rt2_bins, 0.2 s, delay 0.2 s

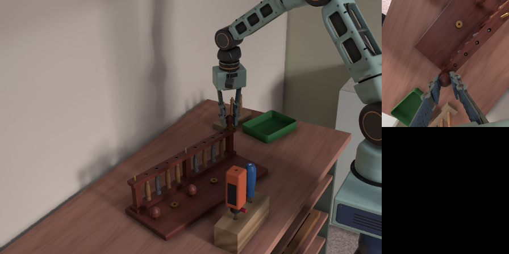R 540 -153 159, 0 0 -100, 72 69 0, 25. Base. Camera -139 1143 938, 47 -74 -48, -85 -52 -4

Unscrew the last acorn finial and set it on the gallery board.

0 128 128 127 128 128 128 224 128 128 128
